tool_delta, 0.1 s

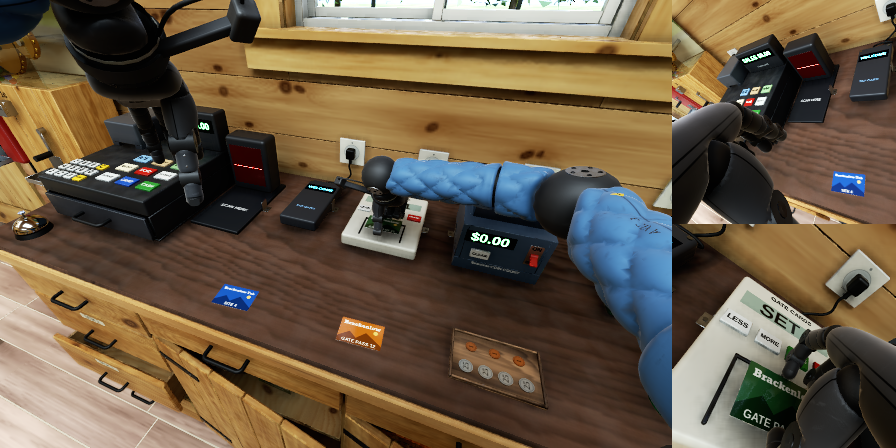R 122 466 620, 0 100 1, 49 -1 87, 29, tips 17 15 108, 27 78 109, 6 45 65, -13 42 58. L -174 168 332, 0 100 0, 41 0 -91, 96, tips 17 13 122, 29 -106 123, 6 -107 125, -18 -107 121. Camera 527, 0 60 80, 100 0 0

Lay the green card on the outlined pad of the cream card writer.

R503500512500500500485t501504499i500495499m500499501r500500500 L500500500500500500500
